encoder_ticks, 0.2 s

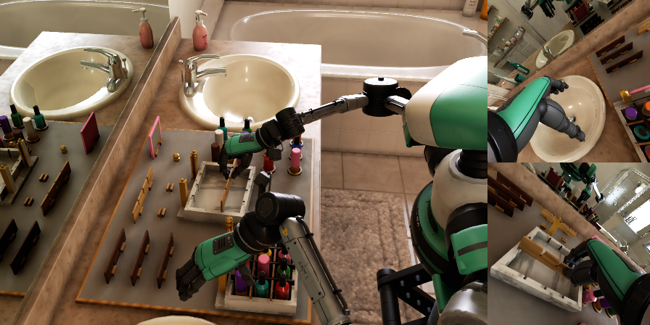R joints 55 65 -47 121 37 -69 55, 556 -243 81, 22 -1 -98, 98 -4 22, 0, tips 16 42 124, 24 54 125, 7 54 125, -10 43 55, -22 42 50. L joints 103 59 -74 118 66 -92 65, 517 200 206, 0 0 -100, -98 -17 0, 96, tips 15 12 123, 21 -106 124, 4 -106 125, -13 -107 122, -28 -104 102. Torso joints 211. Base. Camera 393 776 972, 10 -76 -64, -99 -12 -1
2677,2784,1509,3425,2466,1267,2673,0,16,42,124,24,54,125,7,54,125,-10,43,55,-22,42,50,3219,2717,1209,3388,2798,1005,2791,96,15,12,123,21,-106,124,4,-106,125,-13,-107,122,-28,-104,102,211,0,0,2048

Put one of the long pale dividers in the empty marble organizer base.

2673,2784,1507,3424,2460,1271,2675,0,23,85,94,18,30,112,4,31,109,-11,43,55,-22,42,50,3219,2717,1209,3388,2798,1005,2790,96,15,12,123,21,-106,124,4,-106,125,-13,-107,122,-28,-104,102,211,0,0,2048
